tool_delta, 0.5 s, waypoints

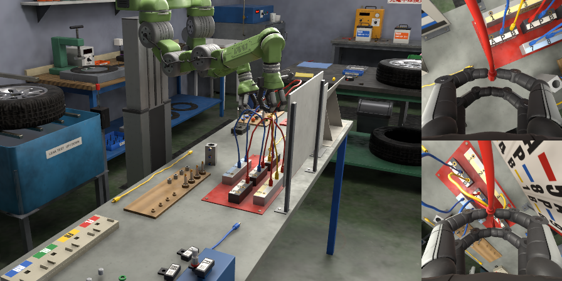R 221 437 1537, 5 100 3, 44 0 -90, 9, tips 19 -13 131, 18 12 130, -18 4 130, -18 -7 130. L 191 536 1853, 24 92 -30, -77 -1 -63, 8, tips 18 13 130, 18 -12 130, -18 -5 131, -18 5 130. Base. Camera 720, 0 34 94, 100 -1 0

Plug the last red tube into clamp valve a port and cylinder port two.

R487505501500496515491t500509494i500486490m500487492r500512493 L556493590492508519492t500482486i499526481m500527476r500473477 B500500500
